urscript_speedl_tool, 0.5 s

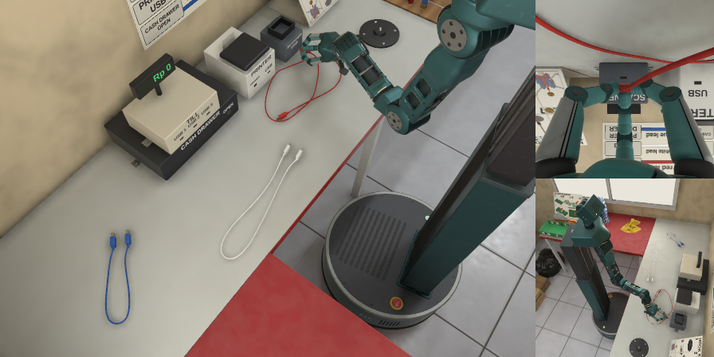R 92 1059 1098, -66 54 52, -74 -42 -52, 6, tips 0 -16 151, 14 8 151, -2 1 150. Base. Camera 1918, -3 87 50, 100 3 0

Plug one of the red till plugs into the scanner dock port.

speedl(in_tool([0.001, -0.004, 0.005, 0.00, -0.03, 0.00]), a=5)
rq_move(255)
set_thumb([0.000, -0.012, 0.006])
set_index([0.012, 0.006, 0.012])
set_middle([-0.014, 0.010, 0.008])
set_base([0.000, 0.000, 0.000])
